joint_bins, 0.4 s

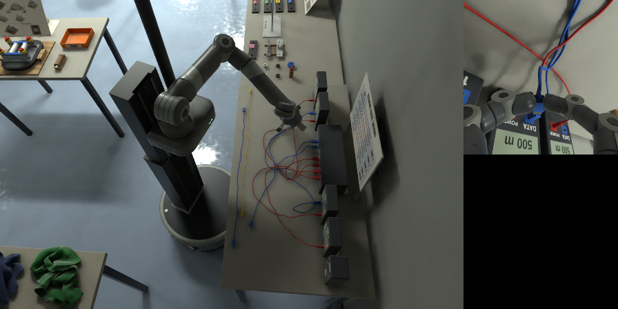R joints -91 87 -63 109 -32 -82 17, 462 436 83, 9 44 -89, -92 38 9, 7, tips 0 -18 158, 30 126 156, 0 12 160, -30 126 156. Torso joints 918. Base. Camera 731 -588 1507, -30 42 -86, 89 45 -8

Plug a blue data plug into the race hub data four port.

130 127 130 150 135 147 145 0 128 128 128 128 128 128 128 128 128 128 128 128 127 128 128 128
